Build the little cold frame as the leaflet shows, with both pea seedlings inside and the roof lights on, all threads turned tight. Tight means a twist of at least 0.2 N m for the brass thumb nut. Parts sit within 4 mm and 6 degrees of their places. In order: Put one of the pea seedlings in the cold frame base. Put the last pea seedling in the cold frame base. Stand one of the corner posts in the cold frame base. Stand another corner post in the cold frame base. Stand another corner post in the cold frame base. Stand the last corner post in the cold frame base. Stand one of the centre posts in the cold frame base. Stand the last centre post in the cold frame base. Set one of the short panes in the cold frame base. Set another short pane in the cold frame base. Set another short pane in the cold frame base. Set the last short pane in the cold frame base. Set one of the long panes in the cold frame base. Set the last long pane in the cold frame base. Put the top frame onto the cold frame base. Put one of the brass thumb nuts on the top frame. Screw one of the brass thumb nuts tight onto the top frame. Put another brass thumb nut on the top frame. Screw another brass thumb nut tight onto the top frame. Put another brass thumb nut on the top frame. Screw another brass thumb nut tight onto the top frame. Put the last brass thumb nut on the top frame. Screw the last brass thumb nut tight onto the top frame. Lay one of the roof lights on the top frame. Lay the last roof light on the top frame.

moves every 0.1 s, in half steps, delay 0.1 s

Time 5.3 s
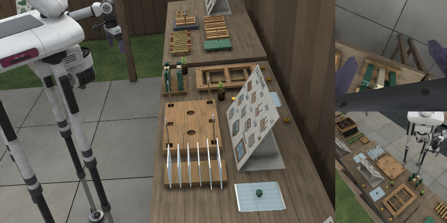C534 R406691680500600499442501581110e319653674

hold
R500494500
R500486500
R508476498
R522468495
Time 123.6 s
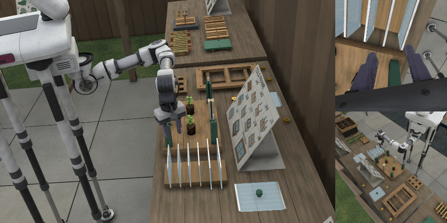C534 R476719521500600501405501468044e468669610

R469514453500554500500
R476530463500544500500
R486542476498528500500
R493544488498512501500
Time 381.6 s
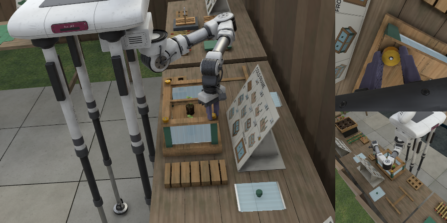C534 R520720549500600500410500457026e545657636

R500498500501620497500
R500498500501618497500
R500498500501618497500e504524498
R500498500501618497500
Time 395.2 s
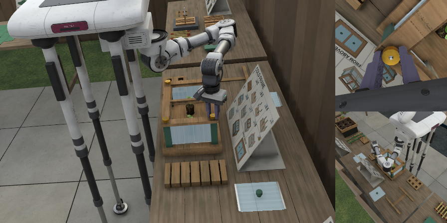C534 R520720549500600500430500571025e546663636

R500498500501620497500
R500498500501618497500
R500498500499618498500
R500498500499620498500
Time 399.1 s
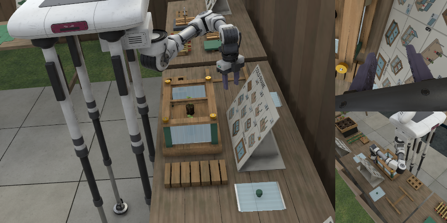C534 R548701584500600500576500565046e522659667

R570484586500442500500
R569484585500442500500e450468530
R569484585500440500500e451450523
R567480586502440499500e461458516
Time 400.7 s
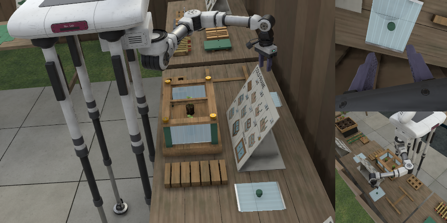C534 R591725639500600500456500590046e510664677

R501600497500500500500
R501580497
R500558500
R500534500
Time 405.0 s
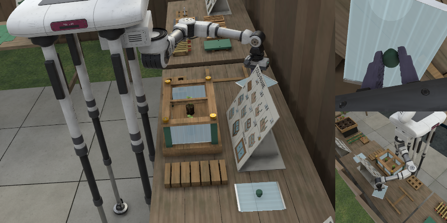C534 R581739647499600500409499541022e499671683

R467460518500432500500
R465460514500432500500
R464460513498432501500
R463458511498432501500
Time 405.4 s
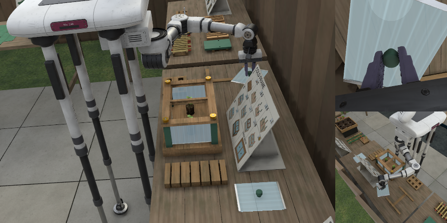C534 R573730651500600500400500492022e490666686

R464460508498432501500
R465460506500432500500
R463460502500430500500
R462460500500430500500
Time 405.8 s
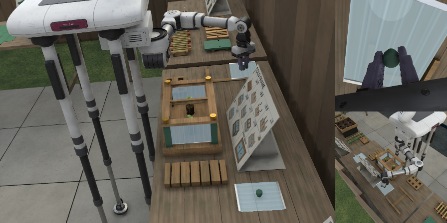C534 R565721652500600500417500444022e483661688

R463460497498432501500
R463460493498432501500
R463460491498432501500
R464460488500432500500
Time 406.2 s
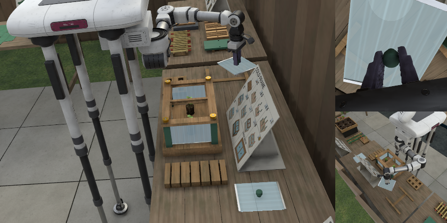C534 R557712651500600499455500411022e475654688

R463460487500432500500
R461460483498432501500
R462460480498432501500
R464462480499434503500
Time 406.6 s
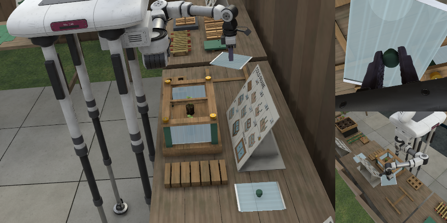C534 R549703647501600500504500400022e468646687

R466468479499436503500
R470484479500446500500
R476504483500456500500
R484524490500472500500
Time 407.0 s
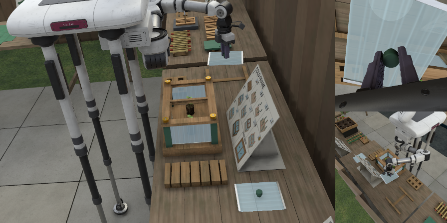C534 R543700643500600500543500410022e464639686

R493536494498486501500
R497530499
R500516500500500500500
hold
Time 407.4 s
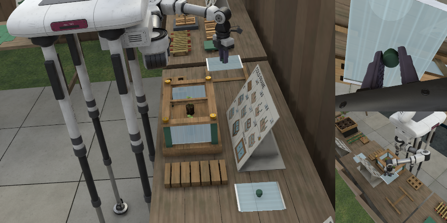C534 R542706643500600500549500413022e463641686

hold
hold
B497498500
B490493500
B479485500
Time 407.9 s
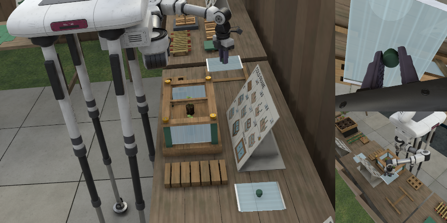C534 R541706642499600500549500413022e462641685

B469477500
B460470499
B454465499
B450463499
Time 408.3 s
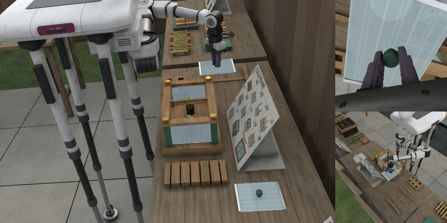C534 R525706630500600500549500413022e446641673

B450462500
B452464500
B457467499
B463473499
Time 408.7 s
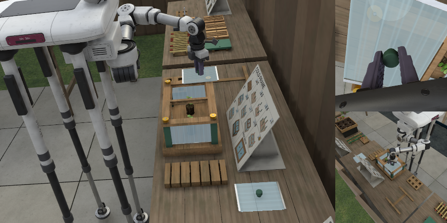C534 R505705616500600500549500413022e425641658

B472480500
B483488500
B494495500
hold
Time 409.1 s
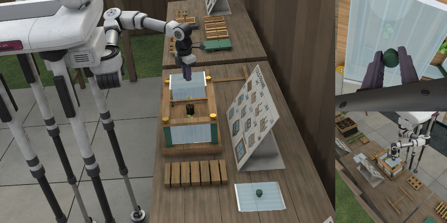C534 R495705608500600500548500413022e416641652

hold
hold
hold
hold
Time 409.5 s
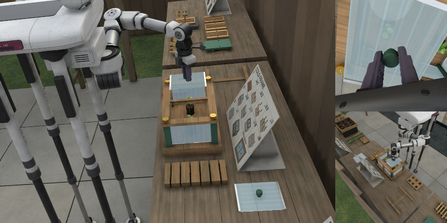C534 R495706609500600500549500413022e417641652

hold
E503500
E521500
E550500
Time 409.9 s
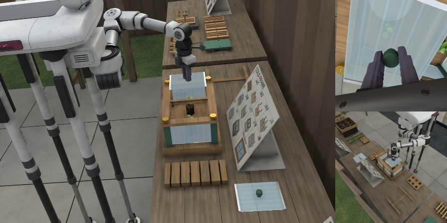C534 R495706609500600500549500413022e417641652

E578500
E589500
E577500
E549500
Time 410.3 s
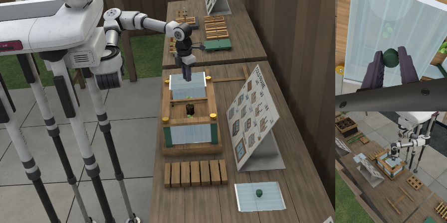C534 R495706609500600500549500413022e417641652

hold
hold
hold
hold
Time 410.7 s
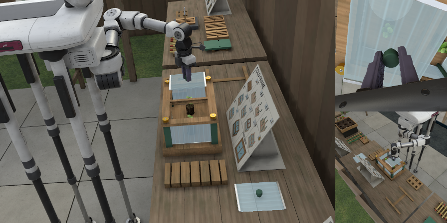C534 R495706609500600500549500413022e417641652

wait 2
R500492500e498504496
R500482500
R500472500
R500468500
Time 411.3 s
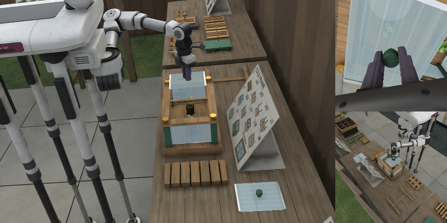C534 R495702608500600500548500413022e416641652

R502486502
R504508502
R504538502
R504556502
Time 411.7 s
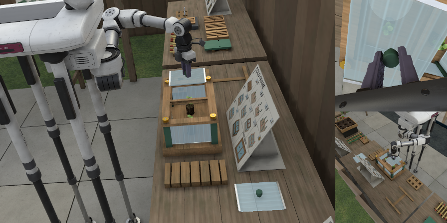C534 R496702609500600500549500413022e417641652

R502558502
R500548500
R500532498
R500516498
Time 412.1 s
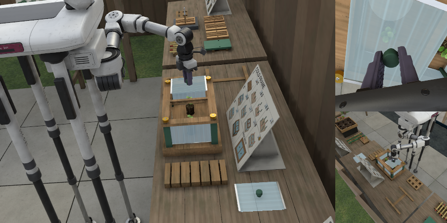C534 R496713609500600500548500413022e418645653

hold
hold
hold
R496504506
R494510510
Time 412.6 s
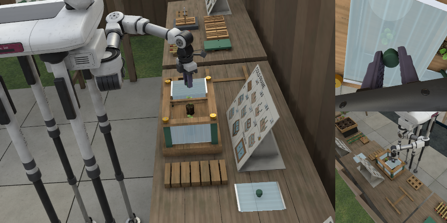C534 R496715609500600500548500413022e418646653

R496518508
R498524502
R500524500
R500522500
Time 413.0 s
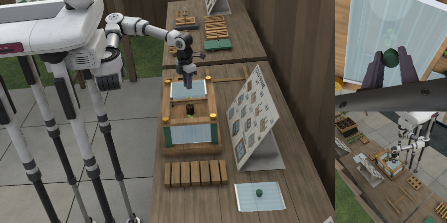C534 R495719610500600500548500413022e417648654

R500516500
R500508500
hold
hold
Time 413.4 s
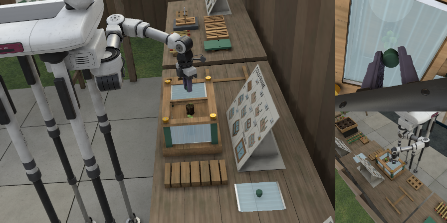C534 R495721610500600500548500413022e418649654

R500504500500500500524
hold
hold
hold
hold
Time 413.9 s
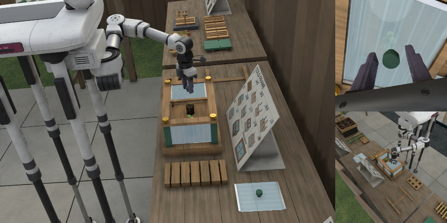C534 R495722610500600500548500413046e418649654

R500498500
hold
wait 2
R500490500
R500478498
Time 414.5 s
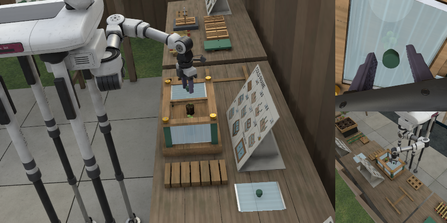C534 R495722610500600500548500413046e418649654

R502456494
R508440484
R518438460
R527450436
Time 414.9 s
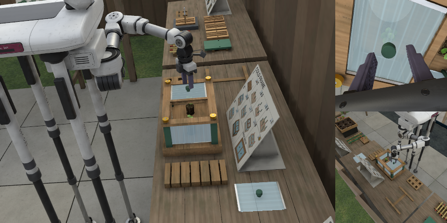C534 R496711608500600500549500413046e420643652

R537474416
R543496402e602490481
R545508398e610502477
R545512398e616526475
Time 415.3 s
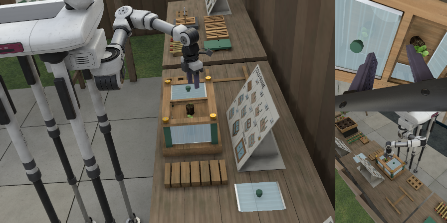C534 R504707589500600500548501413046e441640648

R545512398e616530467
R547514395
R547512397498500498500
R545512398
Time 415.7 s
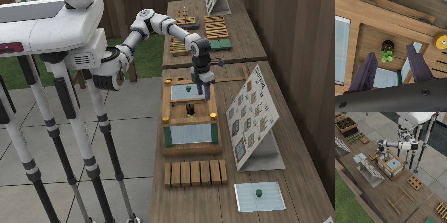C534 R514710567499600501549501413046e464643638

R545512398
R545512398
R545510398
R545510396
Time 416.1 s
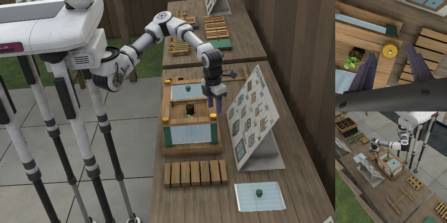C534 R524712545500600500549500413046e483643621

R547512397
R547512397
R547512397e555524407
R545512396
